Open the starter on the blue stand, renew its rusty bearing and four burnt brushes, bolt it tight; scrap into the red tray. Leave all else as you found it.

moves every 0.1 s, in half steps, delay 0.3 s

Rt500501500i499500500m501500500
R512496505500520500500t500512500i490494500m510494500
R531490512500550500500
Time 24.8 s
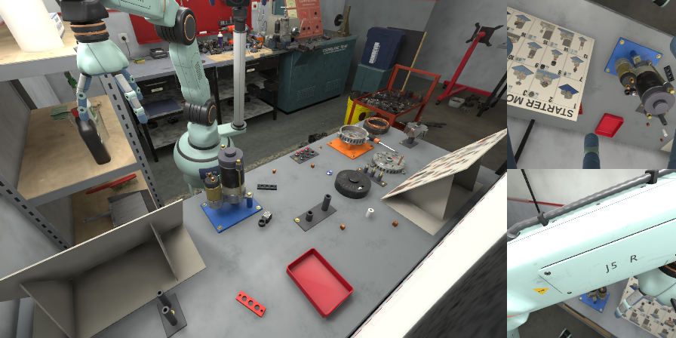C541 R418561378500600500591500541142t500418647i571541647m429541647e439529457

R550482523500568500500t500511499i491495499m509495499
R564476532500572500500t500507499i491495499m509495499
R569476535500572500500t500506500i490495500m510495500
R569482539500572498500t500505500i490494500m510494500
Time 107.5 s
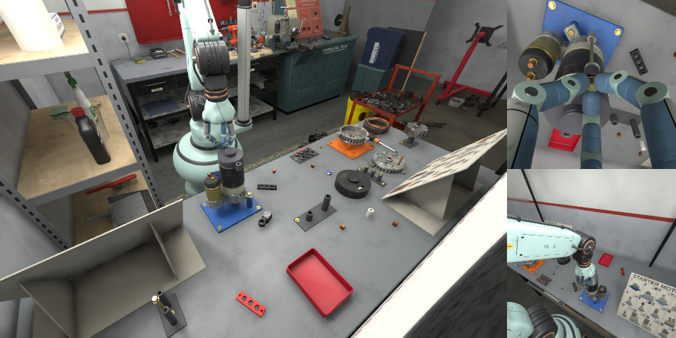C541 R473602399500600500586500551006t500489646i510506646m490505646e448504474

R500500500500384500500
R500500500500410500500
R500500500500456500500
hold
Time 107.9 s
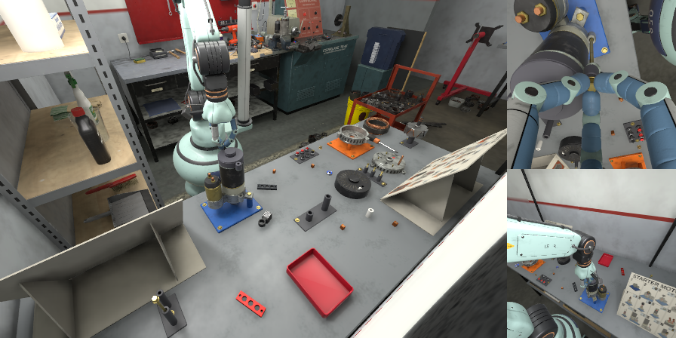C541 R473602399500600500517500599006t500489646i510506646m490505646e448504474

hold
Rt500506497i493495496m507496496
Rt500502499i498498499m503499499
Rt500499500i501501500m499501500
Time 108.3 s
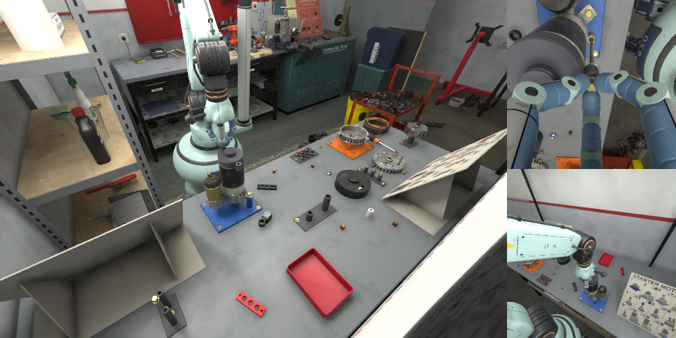C541 R473602399500600500486500599006t500490646i510506646m490505646e448504474

Rt500497500i503502500m497502500
Rt500495500i504502500m496502500
hold
Rt500497500i502501500
Rt500498500m499501500
R500500500500508500500
R500500500500548500500i501500500
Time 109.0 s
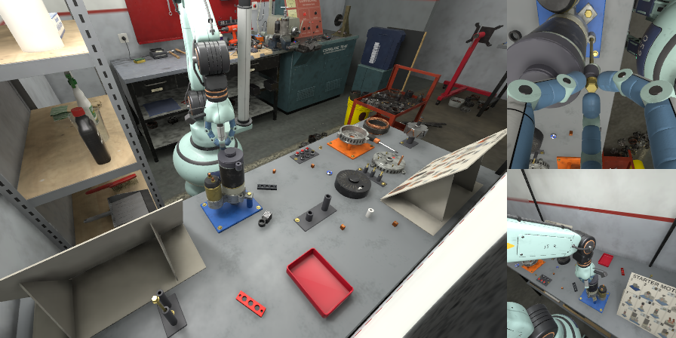C541 R473602399500600500487500599015t500485646i513508646m486508646e448504474

R500500500500592500500
R500498500500610500500
R500498500500616500500
R502498500500614500500
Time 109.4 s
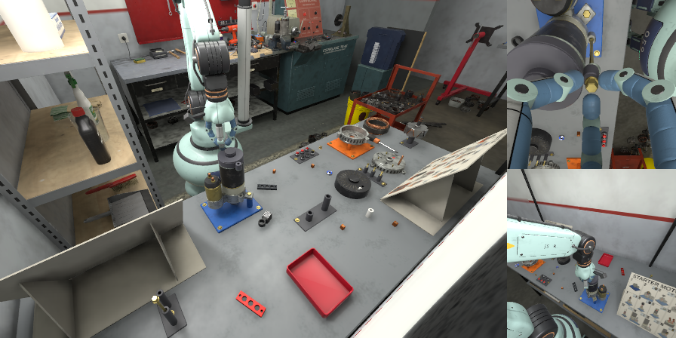C541 R473602399500600500502500600017t500483646i514508646m485508646e448504474

R502498500500614500500
R500498500500616500500
R500500500500616500500
R500500500500614500500m499500500
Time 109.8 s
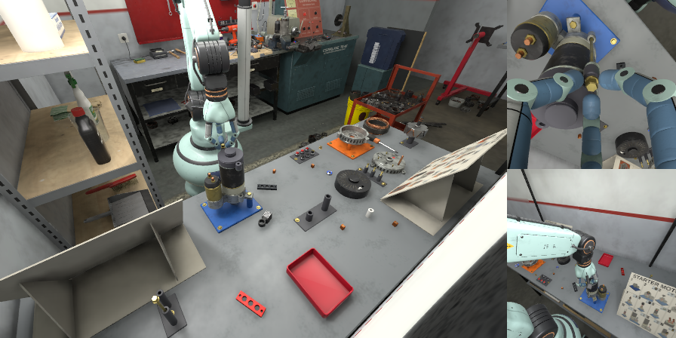C541 R474601399500600500577500564018t500483646i515508646m485508646e448504475

R500500498500616500500i500501501
R500500498500616500500
R500502500500614500500
R500500502500616500500
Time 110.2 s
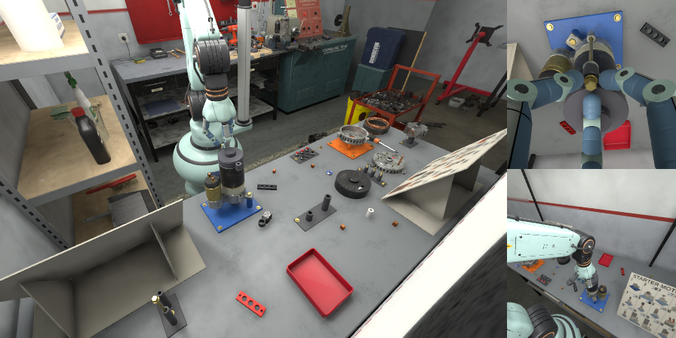C541 R474601399500600500598500482018t500483646i515508646m486508646e448504475

R500500500500614500500
R500500500500616500500
R500500500500616498500
R500500500500616498500
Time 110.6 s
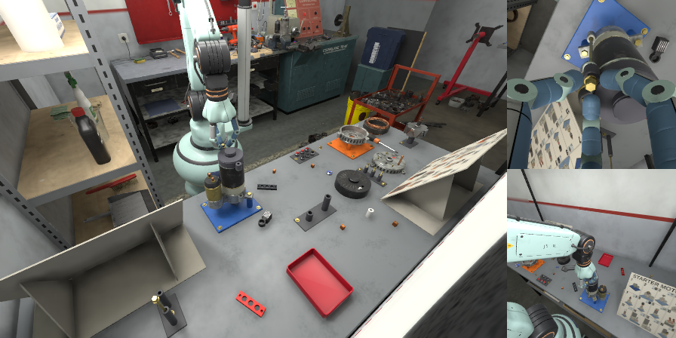C541 R474601399500600500550500413019t500483646i515509647m485508646e448504475

R498500500500614500500
R498500500500616500500
R500502498500614500500i501501500
R500502500500616500500
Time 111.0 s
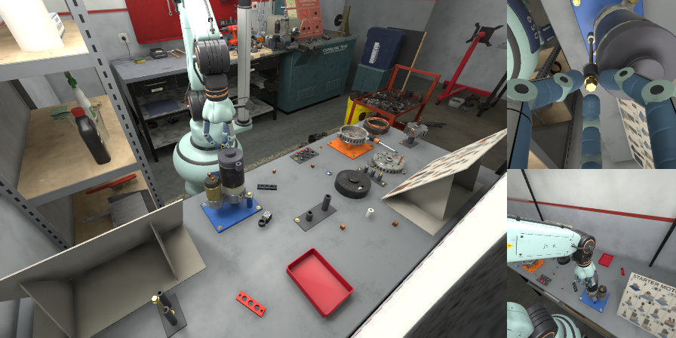C541 R474601399500600500466500406018t500483646i514507647m485508646e448504475

R500502500500616500500
R500502500500616500500
R500502500500608500500
R500502500500568500500
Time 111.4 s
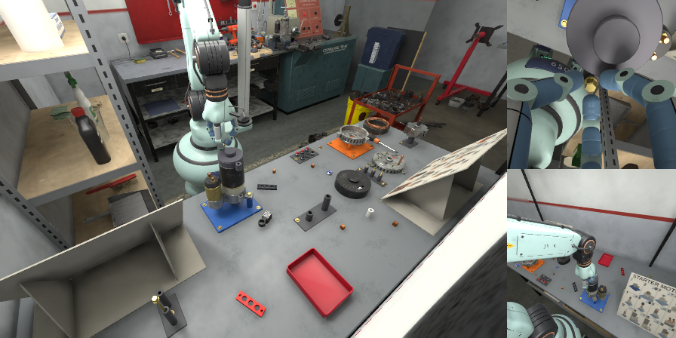C541 R473601399500600500406500466018t500483646i515509647m485508646e448504475

R502500500500522500500
hold
R500500500
Rt500504500i496497500m504498500
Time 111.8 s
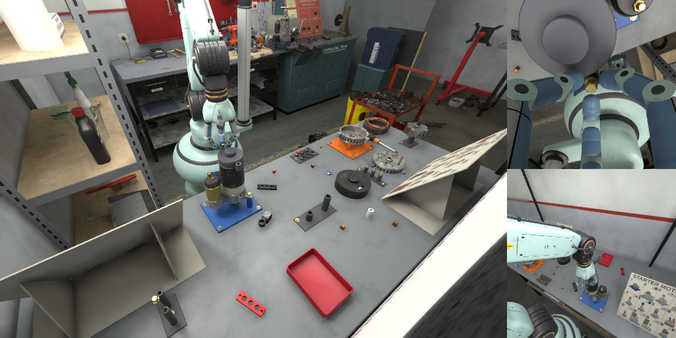C541 R473602399500600500407500537018t500483646i515509647m485508646e448504475

hold
Rt500504500i496497500
Rt500504500i495497500m504498500
Rt500504500i495498500m504498500
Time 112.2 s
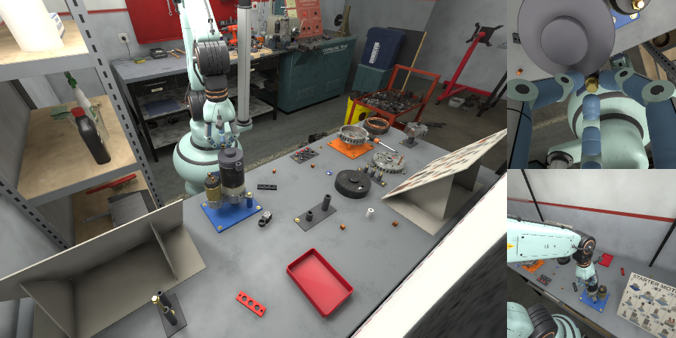C541 R474602399500600500407500538015t500485646i514508647m486508646e448504474

Rt500504500i499500500m504498500
Rt500501499i496498497m503498498
Rt500504497i492495495m507496495
Rt500506496i489493493m510494494
Rt500505497i491495495m507496495
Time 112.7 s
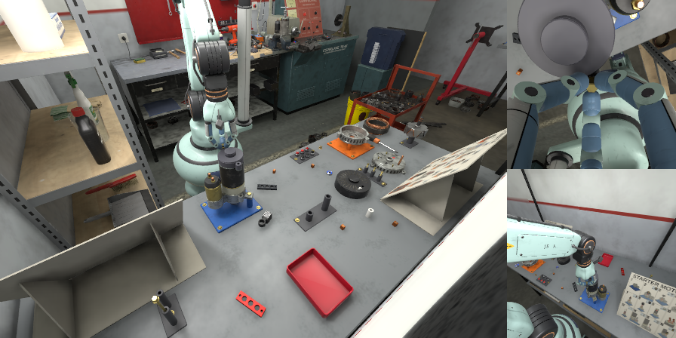C541 R474601399500600500407500538008t500489647i511506648m489506647e448504475

R500500500500492500500m507496496
R500500500500452500500i492496496
R500500500500408500500
R500500500500388500500
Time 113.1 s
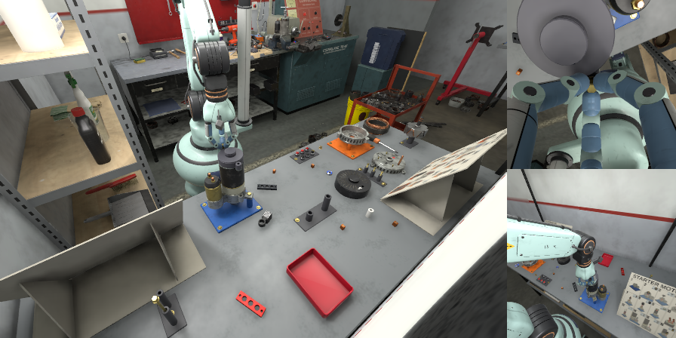C541 R473602399500600500407500537006t500489646i510505646m490505646e448504474

R500500500500384500500t500506497i491494495m509496495
R500500500500382500500t500507497i490493494m510496495
R500500500500382500500m511496494
R500500500500382500500t500508496
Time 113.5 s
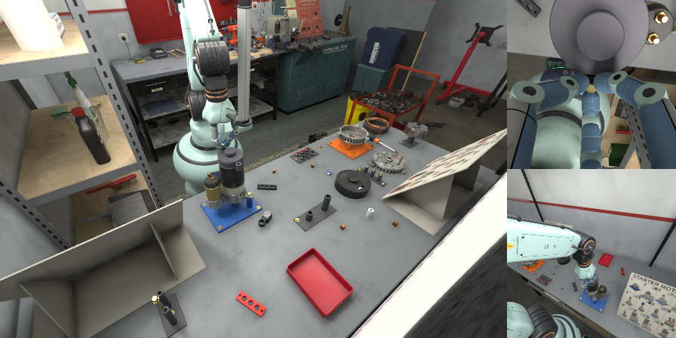C541 R473602399500600500405500470006t500489646i509506646m489505646e448504474

R500500500500384500500
R500500500500382500500i491493494
R500500500500382500500
R500500500500382500500
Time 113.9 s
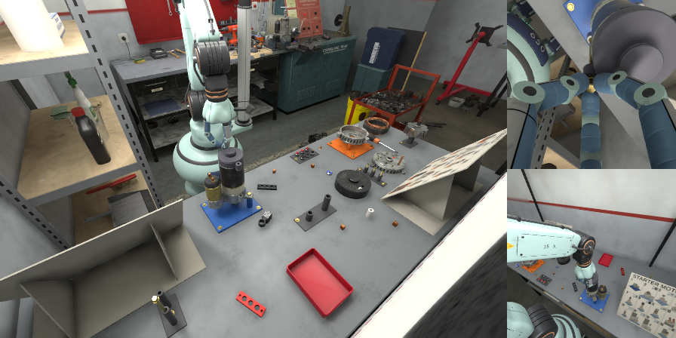C541 R474602399500600500462500407006t500489646i509505646m490505646e448504474

R500500500500386500500
R500500500500384500500
R500500498500382500500
R500500498500384500500
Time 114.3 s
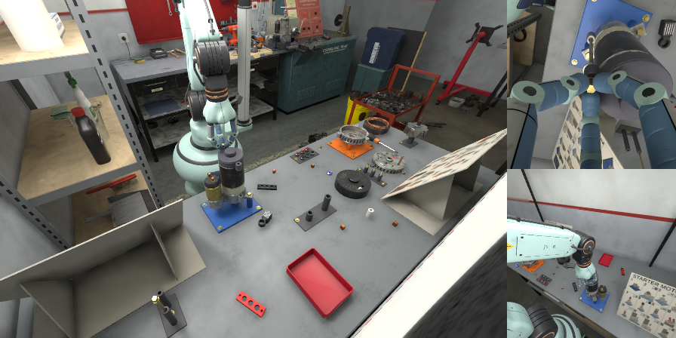C541 R474602399500600500548500412006t500489646i509505646m490505646e448504475

R500500498500384502500
R500500498500384502500
R500500500500382500500
R500500500500384500500
